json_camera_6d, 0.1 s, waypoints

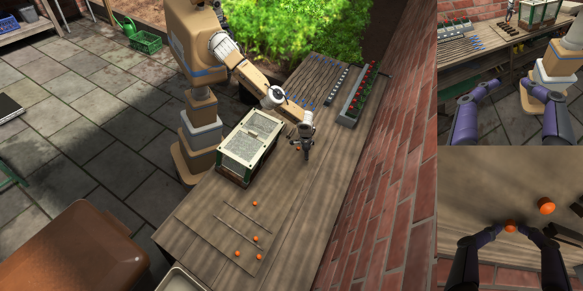R 514 59 1300, 30 64 71, 21 -77 60, 27, tips 0 -22 146, 0 22 146. L 72 -794 1673, 35 93 -5, -90 32 -30, 38, tips 0 28 146, 0 -27 146. Base. Camera 1073, 4 -61 -79
{"right": {"position": [0.514, 0.059, 1.300], "rotation": [-0.930, 0.027, 0.366, 0.214, -0.770, 0.601], "gripper": 0.027, "thumb": [0.000, -0.022, 0.146], "index": [0.000, 0.022, 0.146]}, "left": {"position": [0.072, -0.794, 1.673], "rotation": [0.259, -0.153, -0.954, -0.900, 0.321, -0.296], "gripper": 0.038, "thumb": [0.000, 0.028, 0.146], "index": [0.000, -0.027, 0.146]}, "base": [0.000, 0.000, 0.000]}

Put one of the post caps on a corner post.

{"right": {"position": [0.514, 0.061, 1.302], "rotation": [-0.932, 0.020, 0.363, 0.216, -0.773, 0.596], "gripper": 0.019, "thumb": [0.000, -0.018, 0.146], "index": [0.000, 0.018, 0.146]}, "left": {"position": [0.072, -0.793, 1.673], "rotation": [0.257, -0.157, -0.954, -0.898, 0.327, -0.296], "gripper": 0.039, "thumb": [0.000, 0.029, 0.145], "index": [0.000, -0.028, 0.147]}, "base": [0.000, 0.001, 0.000]}
